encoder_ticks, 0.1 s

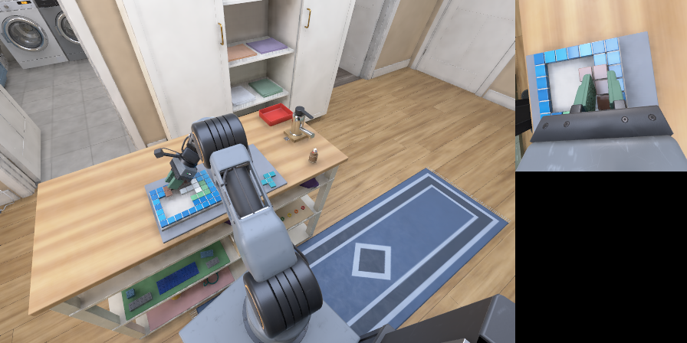R joints 15 53 81 -127 -63 -127, 606 -10 867, 14 70 -70, 98 -20 0, 22. Torso joints 480. Base. Camera -1 114 1514, 50 -45 -74, -67 -74 0
2221,2656,2969,603,1333,606,22,480,0,0,2048

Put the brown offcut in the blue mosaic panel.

2221,2661,2963,594,1331,609,12,480,0,0,2048
